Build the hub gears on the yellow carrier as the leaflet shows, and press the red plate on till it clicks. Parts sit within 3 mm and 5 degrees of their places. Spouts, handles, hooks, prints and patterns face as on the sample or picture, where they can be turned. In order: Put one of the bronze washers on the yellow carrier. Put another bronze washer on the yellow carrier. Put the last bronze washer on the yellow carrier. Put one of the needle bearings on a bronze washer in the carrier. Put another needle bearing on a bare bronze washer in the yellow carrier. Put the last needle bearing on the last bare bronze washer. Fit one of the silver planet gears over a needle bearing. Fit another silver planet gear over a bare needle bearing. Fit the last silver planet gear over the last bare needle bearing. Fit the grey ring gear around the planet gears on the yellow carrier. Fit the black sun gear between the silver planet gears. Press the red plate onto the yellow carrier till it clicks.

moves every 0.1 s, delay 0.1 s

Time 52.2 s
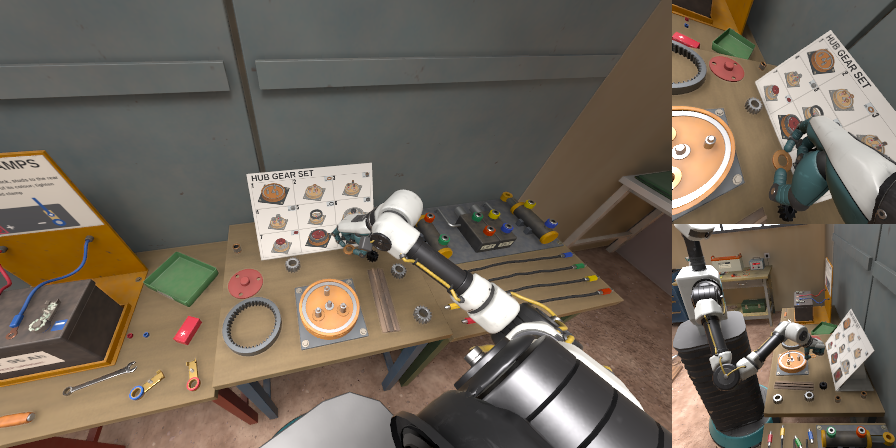C546 R513631360500600500421500561015t517525607i517567610m506545563r490543556l478541551e586603289

R499509499e504505502
R499509500e505505503
hold
hold
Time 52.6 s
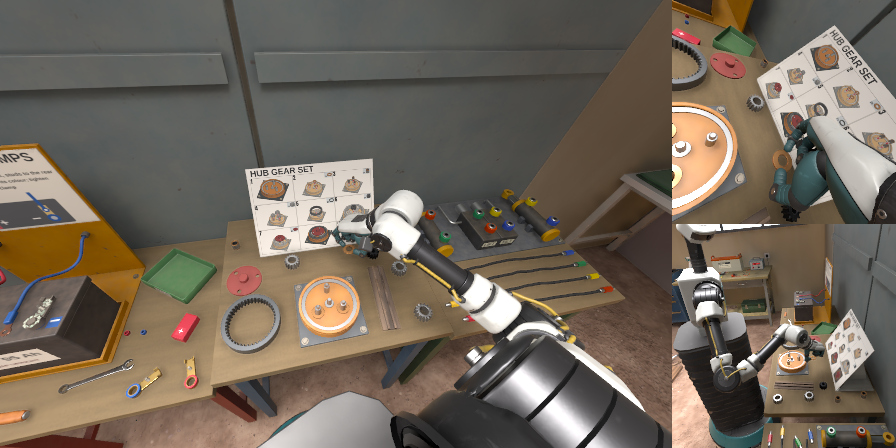C546 R514631359500600500421500561015t517525607i517567610m506545563r490543556l478541551e587602289

hold
hold
hold
hold
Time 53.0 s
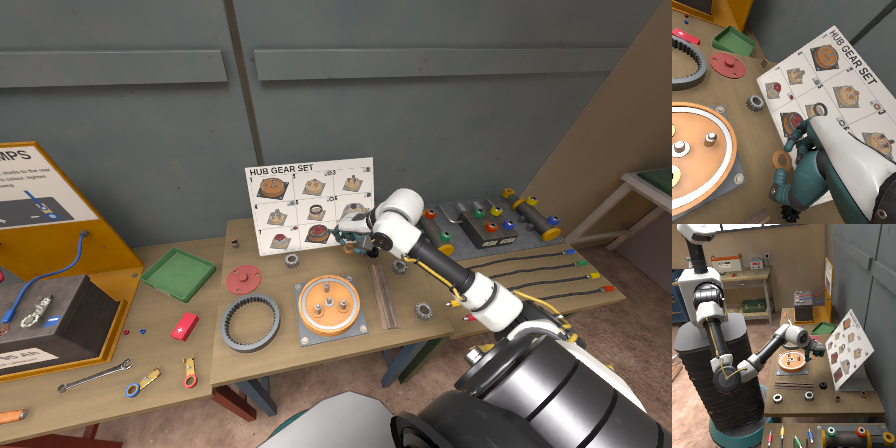C546 R514631359500600500421500561015t517525607i517567610m506545563r490543556l478541551e587601289

R495499493500496500500
R491498487500492500500
R486498480500487500500
R482499475500484500500
R479500472500482500500
